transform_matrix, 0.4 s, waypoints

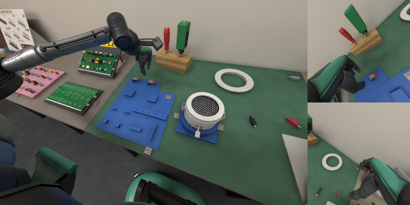R 538 -276 1101, 0 0 -100, 100 0 0, 82, tips 15 -1 125, 21 95 126, 4 95 125, -12 95 122, -27 92 108. L 555 245 876, 0 7 -100, -100 0 0, 18, tips 15 -22 124, 15 -66 125, 6 -43 74, -10 -41 66, -21 -39 59. Base. Head 22 40. Camera 184 32 1181, 53 29 -79, 36 -93 -9
right matrix: -0.003 1.000 0.001 0.538 1.000 0.003 0.001 -0.276 0.001 0.001 -1.000 1.101; gripper: 0.082; thumb: 0.015 -0.001 0.125; index: 0.021 0.095 0.126; middle: 0.004 0.095 0.125; ring: -0.012 0.095 0.122; little: -0.027 0.092 0.108
left matrix: -0.003 -1.000 -0.002 0.555 -0.997 0.003 0.074 0.245 -0.074 0.002 -0.997 0.876; gripper: 0.018; thumb: 0.015 -0.022 0.124; index: 0.015 -0.066 0.125; middle: 0.006 -0.043 0.074; ring: -0.010 -0.041 0.066; little: -0.021 -0.039 0.059
base: 0.000 0.000 0.000
head: 0.386 0.690

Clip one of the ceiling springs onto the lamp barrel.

right middle: 0.004 0.095 0.126; little: -0.028 0.096 0.106
left matrix: -0.001 -1.000 -0.001 0.557 -0.997 0.001 0.080 0.243 -0.080 0.001 -0.997 0.824; gripper: 0.012; thumb: 0.015 -0.029 0.123; index: 0.015 -0.062 0.124; middle: 0.006 -0.044 0.073; ring: -0.010 -0.040 0.066; little: -0.021 -0.039 0.058
